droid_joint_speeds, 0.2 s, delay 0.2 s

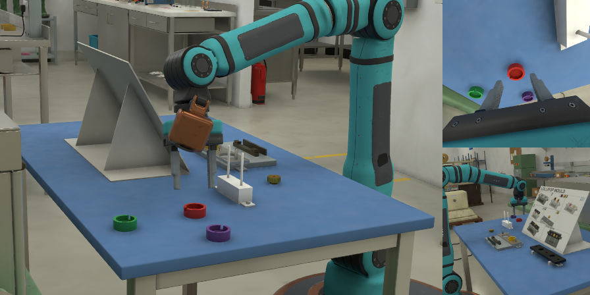R joints -17 -2 107 17 68 -70, 614 236 62, 5 30 -95, -99 14 -1, 57. Camera 1091 1527 476, -37 -90 -24, -93 37 3

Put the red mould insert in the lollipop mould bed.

[0.00, 0.00, 0.00, 0.00, 0.00, 0.00, 0.48]
